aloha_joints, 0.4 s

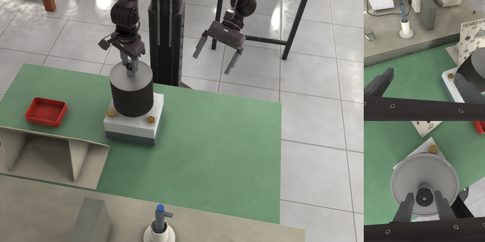R joints 119 7 -115 85 -71 30 18, 500 1 1110, 0 1 -100, -51 -86 0, 38. L joints 100 95 -89 132 -50 -5 -77, 496 275 1178, 70 -32 -64, -42 -91 0, 110. Torso joints 817. Base. Camera 1376 309 2025, -59 -8 -80, -18 98 4
[1.743, 1.658, -1.549, 2.311, -0.870, -0.086, -1.347, 1.00, 2.075, 0.120, -2.012, 1.489, -1.231, 0.530, 0.315, 0.34, 0.817, 0.000, 0.000, 0.000]

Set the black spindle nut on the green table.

[1.745, 1.658, -1.547, 2.311, -0.872, -0.084, -1.346, 1.00, 2.070, 0.121, -2.004, 1.484, -1.244, 0.526, 1.172, 0.34, 0.817, 0.000, 0.000, 0.000]
